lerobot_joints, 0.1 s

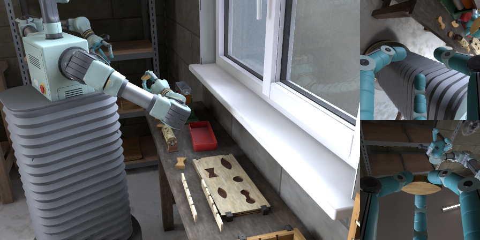R joints 52 39 -79 100 -5 44 -32, 443 30 980, 0 97 26, -96 -7 26, 27, tips 0 -19 146, 18 11 146, -20 13 146. L joints 18 100 -15 122 -68 65 -50, 372 325 1033, 26 -62 -74, 54 -55 64, 44, tips 0 30 146, 26 -15 147, -26 -15 147. Torso joints 333. Base. Camera -385 -1409 1472, 52 75 -40, 81 -59 -4
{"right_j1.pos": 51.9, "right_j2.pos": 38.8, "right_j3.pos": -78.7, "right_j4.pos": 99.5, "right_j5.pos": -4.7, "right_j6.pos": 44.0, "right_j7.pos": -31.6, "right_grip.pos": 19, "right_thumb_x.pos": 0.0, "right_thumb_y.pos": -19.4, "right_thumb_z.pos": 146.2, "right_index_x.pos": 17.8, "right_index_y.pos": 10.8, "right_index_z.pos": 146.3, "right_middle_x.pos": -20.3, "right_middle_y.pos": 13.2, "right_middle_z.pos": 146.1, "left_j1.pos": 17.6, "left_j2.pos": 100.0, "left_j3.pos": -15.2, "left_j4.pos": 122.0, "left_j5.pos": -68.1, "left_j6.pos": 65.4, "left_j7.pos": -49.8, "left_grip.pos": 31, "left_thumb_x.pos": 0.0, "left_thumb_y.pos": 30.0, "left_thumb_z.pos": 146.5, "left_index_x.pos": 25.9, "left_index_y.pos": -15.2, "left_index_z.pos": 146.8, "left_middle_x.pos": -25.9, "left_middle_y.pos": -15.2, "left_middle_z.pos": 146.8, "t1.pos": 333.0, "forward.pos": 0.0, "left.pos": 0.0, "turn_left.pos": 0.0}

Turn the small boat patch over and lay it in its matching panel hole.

{"right_j1.pos": 51.9, "right_j2.pos": 38.8, "right_j3.pos": -78.7, "right_j4.pos": 99.5, "right_j5.pos": -4.7, "right_j6.pos": 44.0, "right_j7.pos": -31.7, "right_grip.pos": 8, "right_thumb_x.pos": -1.0, "right_thumb_y.pos": -12.8, "right_thumb_z.pos": 143.9, "right_index_x.pos": 10.0, "right_index_y.pos": 8.6, "right_index_z.pos": 143.6, "right_middle_x.pos": -8.0, "right_middle_y.pos": 5.4, "right_middle_z.pos": 140.2, "left_j1.pos": 22.7, "left_j2.pos": 88.9, "left_j3.pos": -21.9, "left_j4.pos": 120.0, "left_j5.pos": -65.8, "left_j6.pos": 61.4, "left_j7.pos": -44.3, "left_grip.pos": 31, "left_thumb_x.pos": 0.0, "left_thumb_y.pos": 29.1, "left_thumb_z.pos": 145.8, "left_index_x.pos": 25.7, "left_index_y.pos": -15.3, "left_index_z.pos": 146.2, "left_middle_x.pos": -25.7, "left_middle_y.pos": -15.3, "left_middle_z.pos": 146.2, "t1.pos": 333.2, "forward.pos": 0.0, "left.pos": 0.0, "turn_left.pos": 0.0}
